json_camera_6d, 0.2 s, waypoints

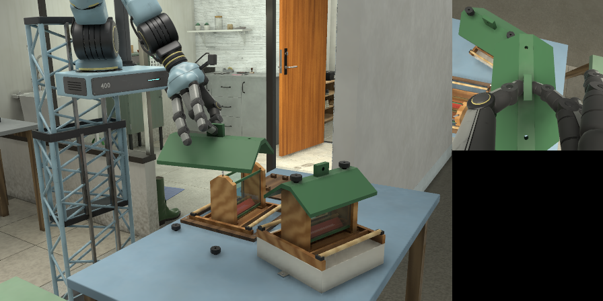R -31 -61 1154, 51 85 -8, -43 18 -88, 5, tips 0 -16 175, 30 105 172, 0 12 177, -30 96 176. Base. Camera 609, -3 -97 -25
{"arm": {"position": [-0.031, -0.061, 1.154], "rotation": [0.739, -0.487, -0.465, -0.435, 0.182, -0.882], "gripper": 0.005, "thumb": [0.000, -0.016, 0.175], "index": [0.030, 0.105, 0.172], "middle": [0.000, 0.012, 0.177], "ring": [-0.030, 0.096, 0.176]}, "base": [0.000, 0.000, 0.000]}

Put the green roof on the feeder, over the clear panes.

{"arm": {"position": [-0.022, -0.097, 1.201], "rotation": [0.783, -0.521, -0.340, -0.280, 0.193, -0.940], "gripper": 0.000, "thumb": [0.000, 0.013, 0.159], "index": [0.030, 0.104, 0.173], "middle": [0.000, -0.033, 0.147], "ring": [-0.030, 0.096, 0.176]}, "base": [0.000, 0.000, 0.000]}
